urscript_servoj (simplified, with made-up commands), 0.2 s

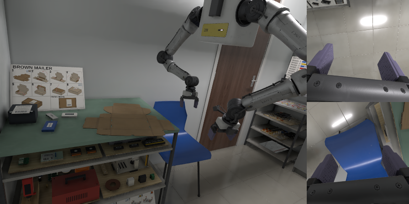R joints 21 34 -110 114 6 -68 30, 80 -97 936, 3 14 -99, 97 -24 0, 94. L joints -2 63 -61 106 52 -40 -63, 180 318 938, -8 -30 -95, -97 23 0, 94. Torso joints 669. Base. Camera 860 889 1332, -43 -85 -31, -90 41 13
right: servoj([0.3729, 0.5947, -1.9281, 1.9881, 0.0964, -1.1931, 0.5153])
right: rq_move(0)
left: servoj([-0.0339, 1.0925, -1.0725, 1.8527, 0.9068, -0.7024, -1.0999])
left: rq_move(0)
set_torso([0.669])
set_base([0.000, 0.000, 0.0000])

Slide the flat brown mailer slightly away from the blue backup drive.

right: servoj([0.3736, 0.5936, -1.9276, 1.9876, 0.0975, -1.1931, 0.5149])
left: servoj([-0.0325, 1.0933, -1.0723, 1.8524, 0.9088, -0.7029, -1.1014])
set_base([0.011, 0.001, -0.0551])
